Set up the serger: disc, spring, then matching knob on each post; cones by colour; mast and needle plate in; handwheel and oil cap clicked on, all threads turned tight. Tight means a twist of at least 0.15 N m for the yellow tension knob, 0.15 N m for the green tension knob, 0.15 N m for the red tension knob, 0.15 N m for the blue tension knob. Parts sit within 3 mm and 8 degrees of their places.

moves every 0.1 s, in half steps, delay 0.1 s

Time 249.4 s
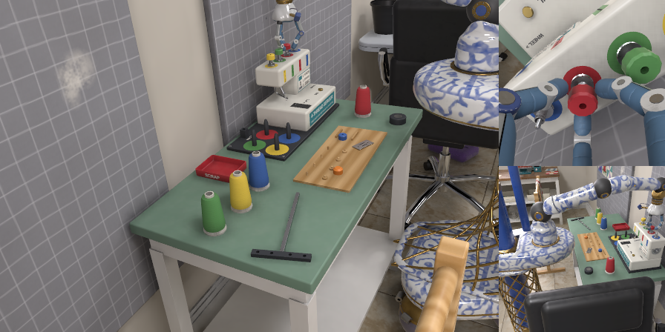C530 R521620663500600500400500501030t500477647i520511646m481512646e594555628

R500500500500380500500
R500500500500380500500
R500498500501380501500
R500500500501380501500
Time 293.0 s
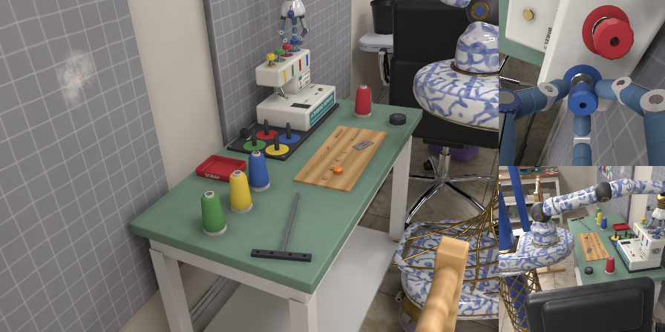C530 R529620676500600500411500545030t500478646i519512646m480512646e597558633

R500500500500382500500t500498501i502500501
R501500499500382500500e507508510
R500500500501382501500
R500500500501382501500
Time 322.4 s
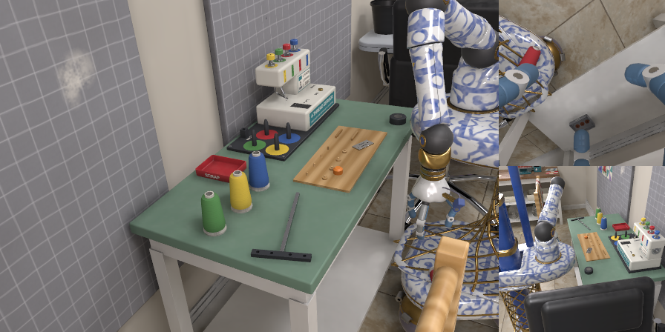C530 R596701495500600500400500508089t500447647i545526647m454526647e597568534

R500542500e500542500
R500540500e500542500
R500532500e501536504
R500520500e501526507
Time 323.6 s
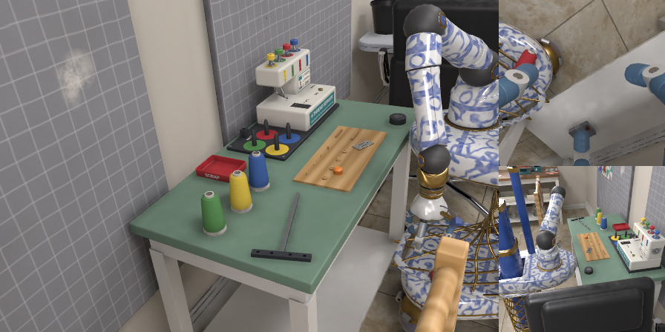C530 R596715495500600500400500508089t500447647i545526647m454526647e597580534

R507578507
R511588512500502500500
R512590516
R516588523500502500500
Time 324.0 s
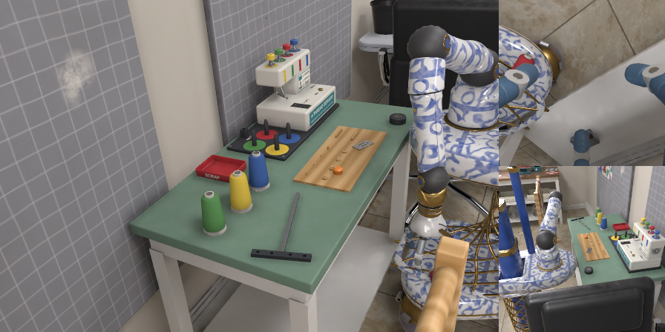C530 R598732497500600501400500509089t500447647i545526647m454526647e598591525

R519586526499502501500
R523584533499502501500
R527580538
R530576543500504500500e583578431
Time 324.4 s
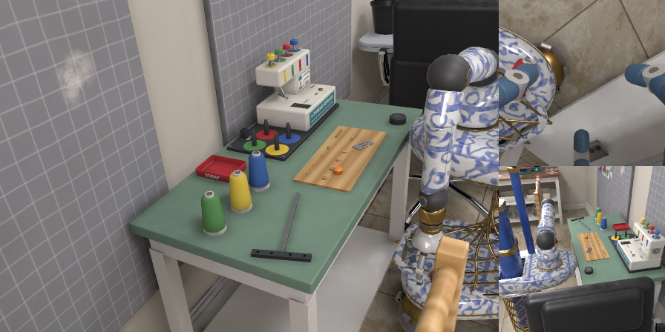C530 R602750503501600500401501510089t500447647i545526647m454526647e606605510

R531570548e584582440
R535564555500502503500e584582452
R538560561500502503500
R540554564500502503500
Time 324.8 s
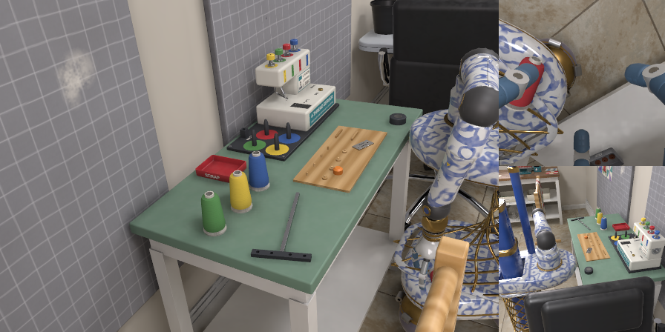C530 R610765513501600500401501512089t500447647i545526647m454526647e622621498

R543548566e533566491
R544542571499502501500e513564502
R547540574500504500500e505560506
R546534572500504500500e505560509
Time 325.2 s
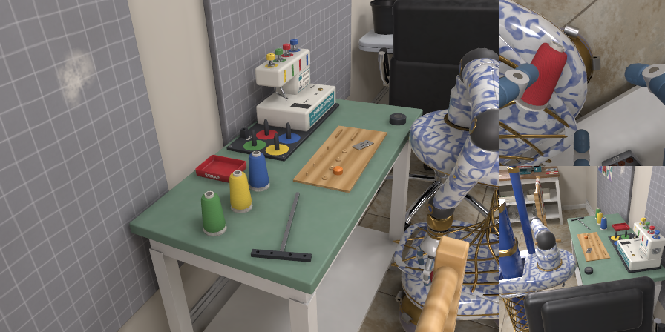C530 R619775527500600500401500514089t500447647i545526647m454526647e629636496

R542530568e500554511
R532524555500502500500e500546511
R524518538
R513508520
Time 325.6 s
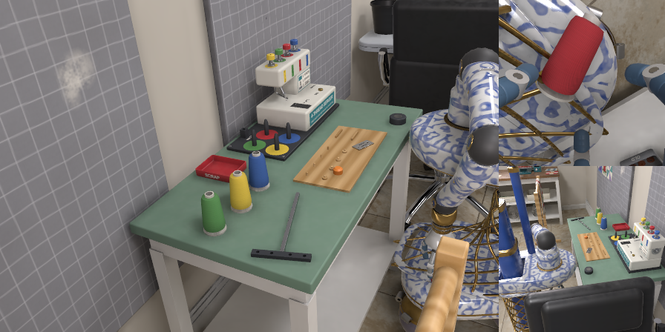C530 R627781540500600500401500516089t500447647i545526647m454526647e630648498

hold
hold
R500500500
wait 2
R500508492503500500500
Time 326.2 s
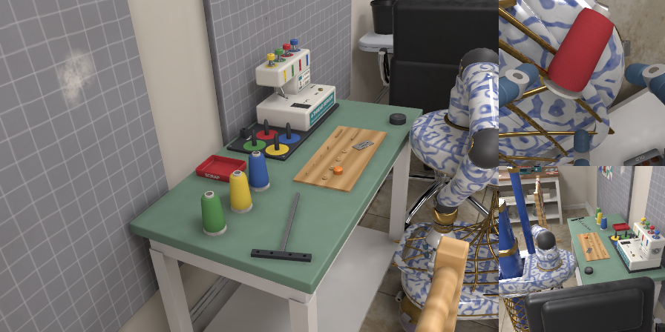C530 R628782542500600500401500516089t500447647i545526647m454526647e631650498

R499514482507498499500
R499520479510498499500
R501526480510496499500
R502530487510496499500
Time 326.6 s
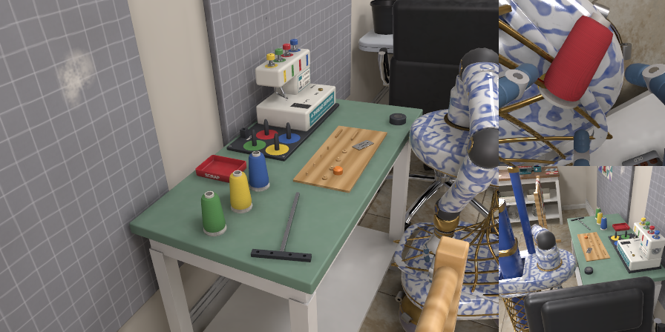C530 R628785538501600505401500515089t500447647i545526647m454526647e631650498

R500530494507498499500
R500530497504500499500
R500532500
R500532500e505530509
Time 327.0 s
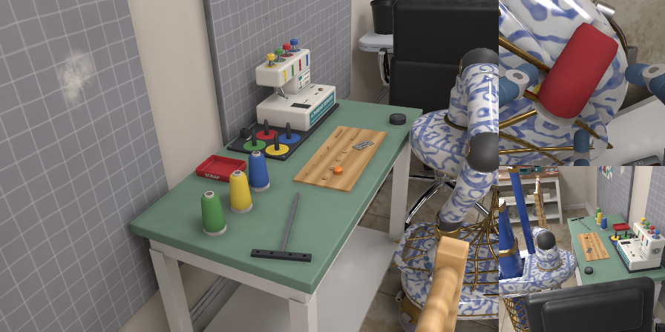C530 R628792537501600510401500513089t500447647i545526647m454526647e630653500

R500532500
R500528500
R500522500
R500512500
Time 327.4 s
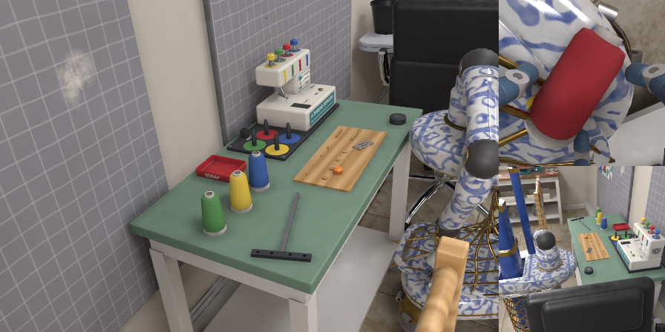C530 R628798537501600510401500513089t500447647i545526647m454526647e631659502

hold
R500500500
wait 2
R496500498t500505500i496498500m504498500
R493500496
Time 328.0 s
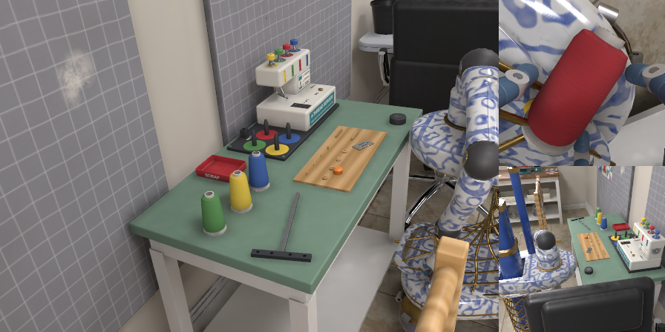C530 R628799537501600510401500513089t500447647i545526647m454526647e631661502

Rt500505500i496498500m504498500
Rt500505500i496497500m504498500
Rt500505500i496497500m504498500
Rt500505500i496497500m504498500
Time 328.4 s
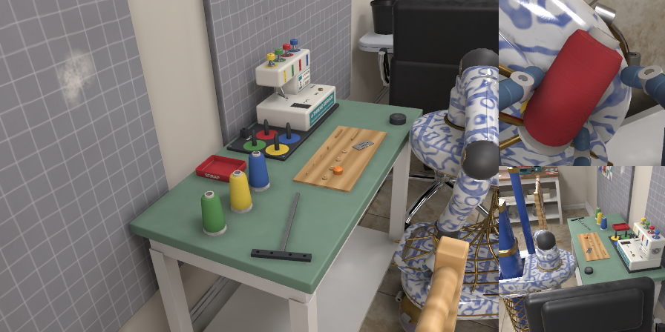C530 R627799537501600510401500513079t500453647i541524647m458524647e630660502

Rt500505500i495498500m504497500
Rt500500499i495498500m504497500
R500498500i495498500m504497500
R499488499t500499500i495497500m505497500
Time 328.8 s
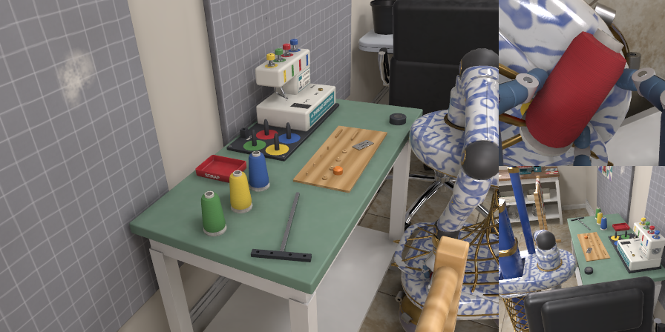C530 R627799537501600509401500513070t500457647i536521647m462522647e630661502

R497476497i495497499m505497499
R496468496i495497499m505497499
R496466493i496497500m505497500
R497466494i497498500m504497500
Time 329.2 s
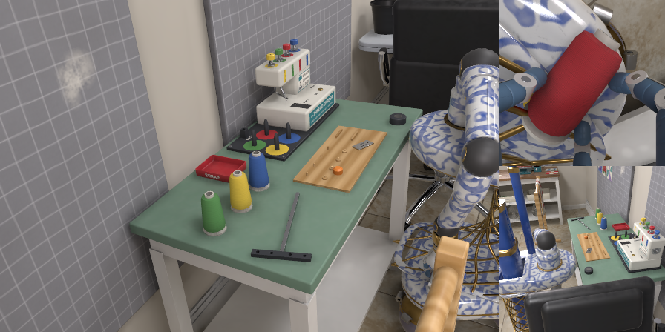C530 R626795536501600509401500513062t500455647i530518646m467519646e629657501

R499470496i497498500m504497500
R497482497i496498500m504497500
R499494499i496498500m504497500
Ri496498500m504498500
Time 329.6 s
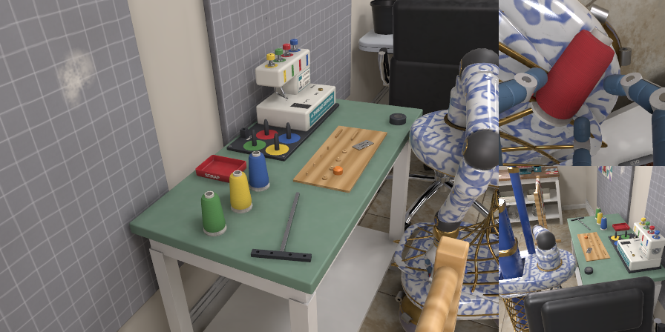C530 R626789535501600509401500513055t500456647i526515646m472516646e628651499

Ri496498500m504498500
Ri496498500m504498500
Ri496498500m504498500
Ri496497500m504498500
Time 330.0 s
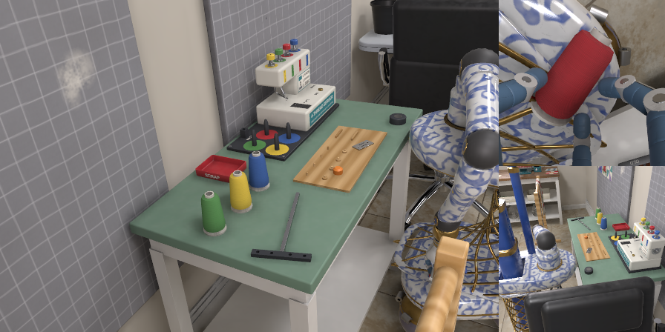C530 R626789535501600509401500513048t500456647i522513646m477513647e628651499

Ri496497500m504498500
Ri496497500m504497500
Ri496498500m504497500
Ri496498500m504497500
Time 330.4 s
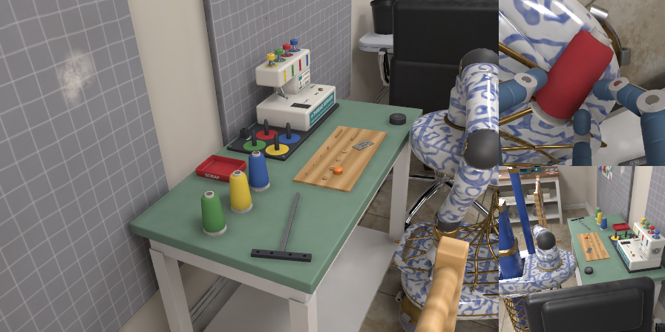C530 R626789535501600510401500513041t500456647i517510646m481511647e628651499

Ri496498500m504498500
Ri496498500m505498500
Ri496497500m505498500
Ri496497500m505497500
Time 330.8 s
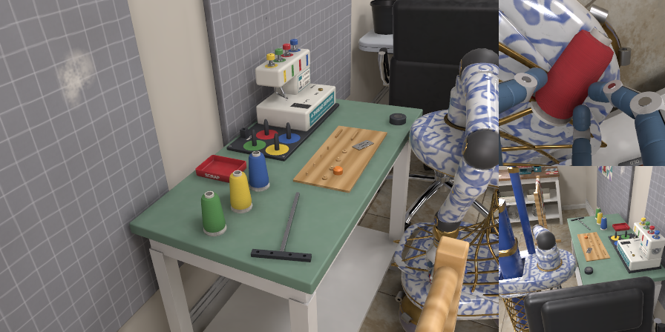C530 R626789535501600510401500513034t500456647i513508647m486508647e628651499

Ri496497500m505497500
Ri495498500m505497500
Ri495498500m505497500
hold
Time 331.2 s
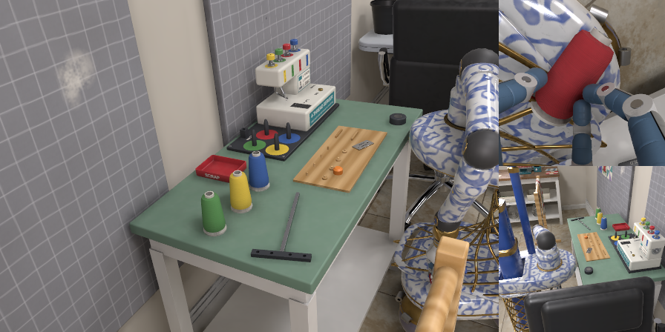C530 R626789535501600510401500513026t500456647i508504647m492505647e628651499

Rt500509498i491495494m509495494
Rt500502500i497498499m503498499
Rt500505500
Rt500504500
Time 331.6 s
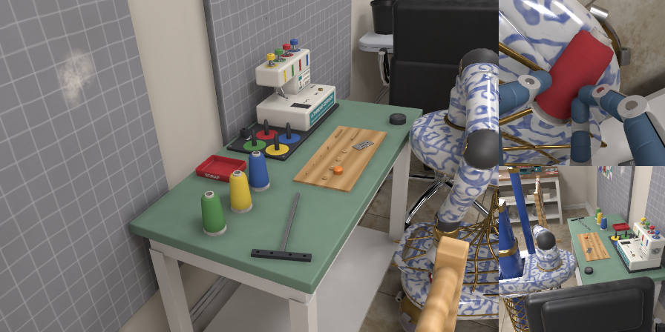C530 R626789535501600510401500513019t500461646i506501646m494501646e628651499

Rt500505500m503500499
Rt500505500
Rt500504500i497500499
Rt500504500
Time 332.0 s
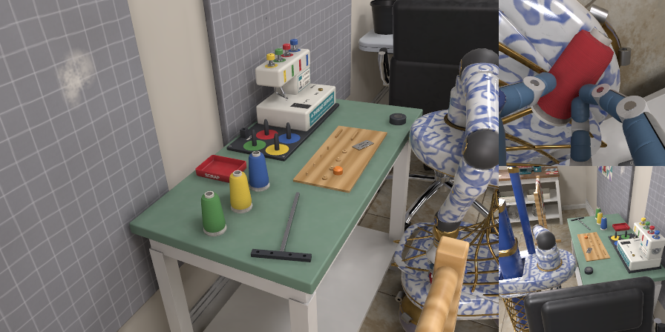C530 R626789535501600510401500513016t500465646i507502648m493502648e628651499

Rt500509500i514510499m486510499
Rt500502500i519513499m481513499
Rt500494500i523514499m478514499
Rt500487500i520512500m480512500
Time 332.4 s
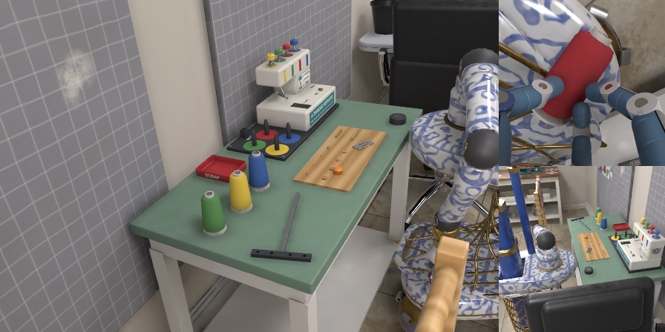C530 R626789535501600510401500513026t500472646i515509647m484509647e628651499

Rt500484500i518510500m482510500
Rt500483500i517510500m483510500
Rt500486500i513508500m487508500
hold
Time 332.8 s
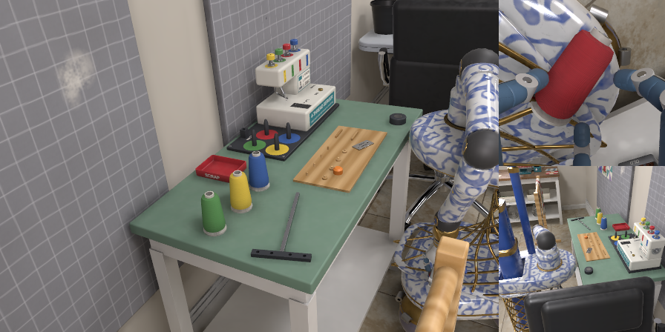C530 R626789535501600510401500513074t500454647i539522647m462522647e628651499

Rm496502500
R500498500
R500502503
R500508508500504500500
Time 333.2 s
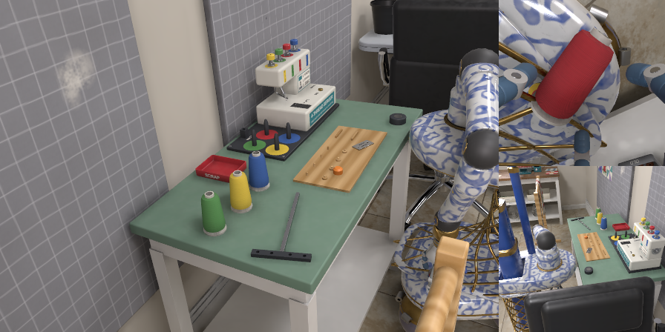C530 R626789535501600509401500513091t500446647i546527647m454527647e628651499

R498516513500508500500e498518507
R498522510500508500500
R500524506500506500500
R501526501
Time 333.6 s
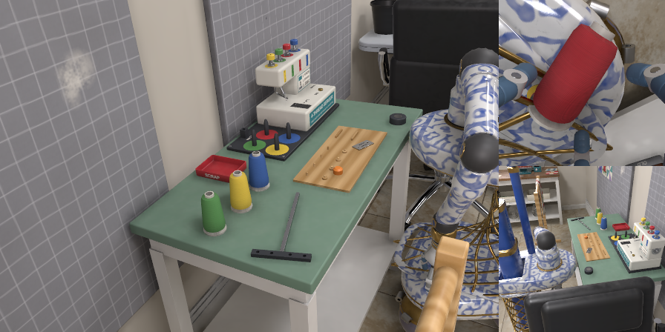C530 R626793537502600510402500518091t500446647i546527647m454527647e627654501

R501526501
R500524500
R500520500
R500510500
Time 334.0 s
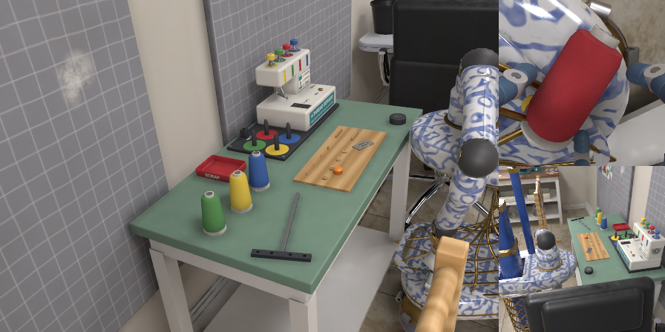C530 R626798537502600510402500519091t500446647i546527647m454527647e627659503

hold
hold
Rt500505500i496498500m504498500
Ri496497500
Rt500505500i496497500m504498500
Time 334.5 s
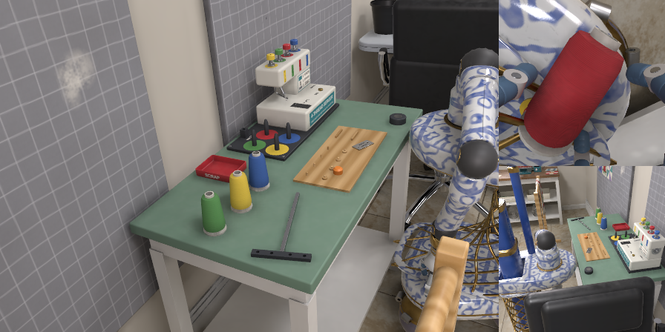C530 R626799537502600509402500519090t500447647i546527647m454527647e627660503

Rt500505500i496497500m504497500
Rt500505500i496498500m504497500
Rt500505500i496498500m504497500
Rt500505500i496498500m504498500
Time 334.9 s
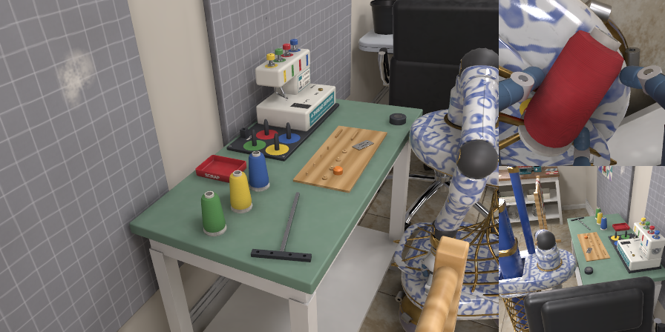C530 R626799537502600509402500519077t500454647i541523647m459523647e627660503

Rt500499500i496498500m505498500
Rt500499500i496497500m505498500
Ri496497500m504497500
Ri496497500m504497500
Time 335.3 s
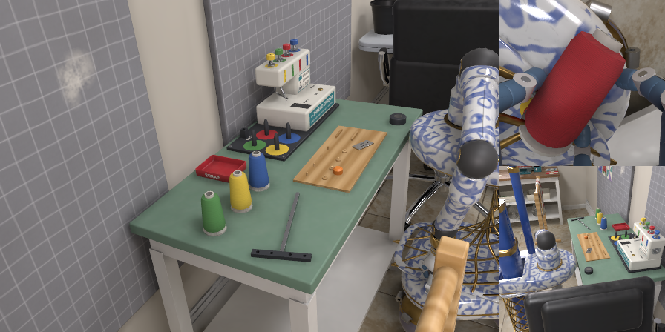C530 R626799537502600509402500519070t500455647i536521647m464522647e627660503

Ri495498500m504497500
Ri495498500m505496500
Ri495498500
Ri495497500m505496500
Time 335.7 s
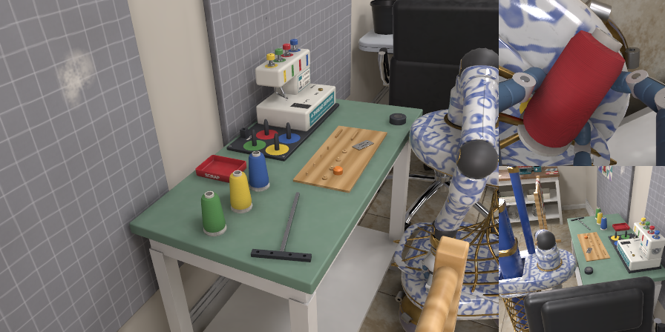C530 R626799537502600509402500519063t500454647i530518647m468520647e627660503

Ri496497500m505496499
Ri496497500m505496499
Ri499499500m505496499
Rt500501500m505496500
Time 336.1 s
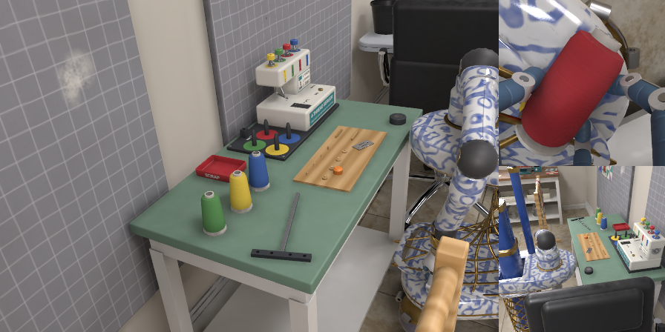C530 R626799537502600509402500519058t500453647i526515647m471518647e627660503

hold
Rt500501500m505496500
Rm506495499
Rm506495499
Rt500501500m506495499
Rt500501500m506495499
Rm506494499
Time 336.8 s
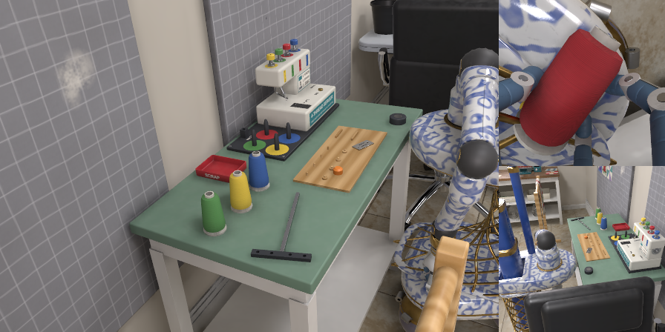C530 R626799537502600510402500519055t500452647i526515647m477516648e627660503

Rt500501500m506494499
Rt500500499m506494499
Rm507494499
Rm507494499
Rt500501500m507493498
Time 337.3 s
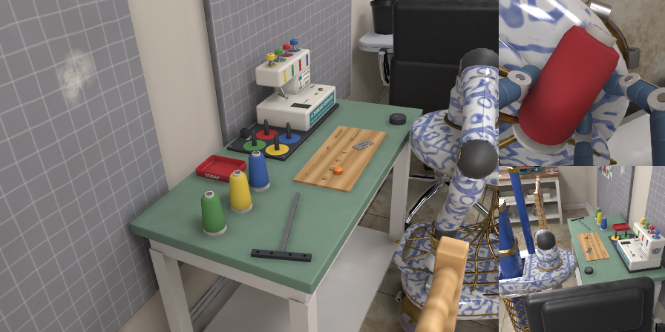C530 R626799537502600509402500519054t500449646i526515647m481513648e627660503

Rm507493498
Rt500501500m507493498
Rt500501500m507493498
Rt500501500m507493498
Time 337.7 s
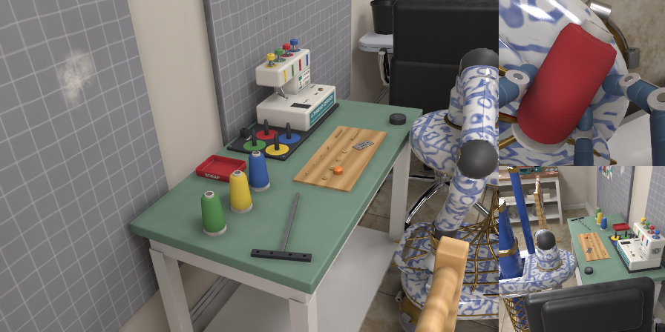C530 R626799537502600509402500519052t500448646i526515647m485511648e627660503

Rt500501500m507493498
Rt500501500m507493498
Rt500501500m507493498
Rt500501500m507493498
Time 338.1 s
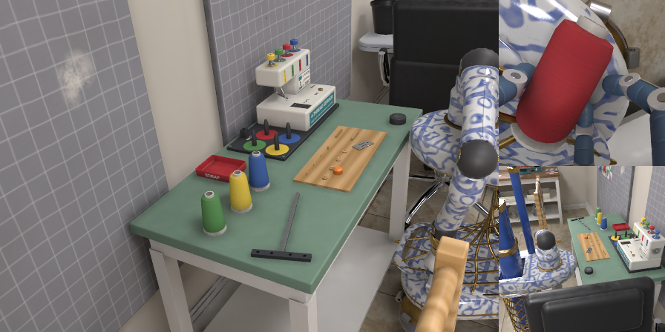C530 R626799537502600509402500519050t500445646i526515647m489509649e627660503

Rt500508500i491495497m510491493
Rt500517499i482490492m517487486
Rt500525497i476486487m523483480
Ri483490491
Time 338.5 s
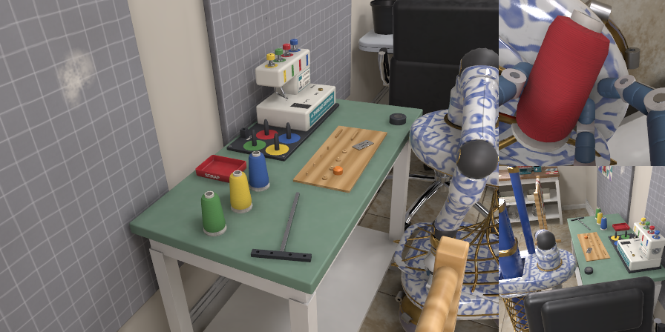C530 R626799537502600509402500519040t500446646i518511644m498508645e627660503

Rt500524496i488493494m515481485
Ri488494494m515481486
hold
hold
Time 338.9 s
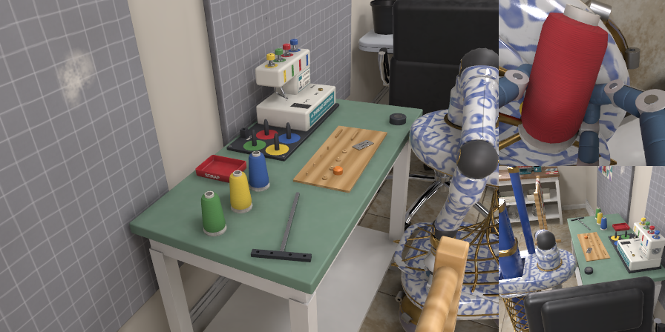C530 R626799537502600509402500519035t500448646i513506641m502509644e627660503

R499490499
R497482497
R497476497
R499474496
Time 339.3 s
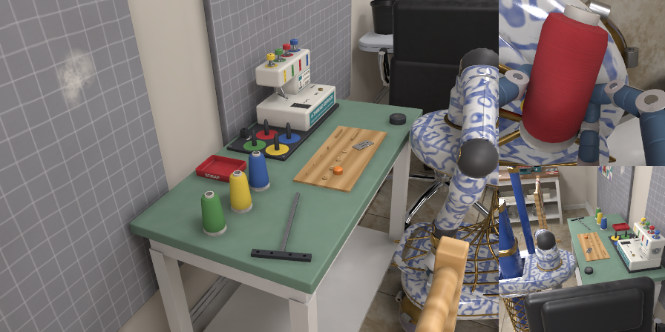C530 R625797537502600509402500519035t500448646i513507642m502509644e627659503

R497474494
R496476496
R499484499
R500494500
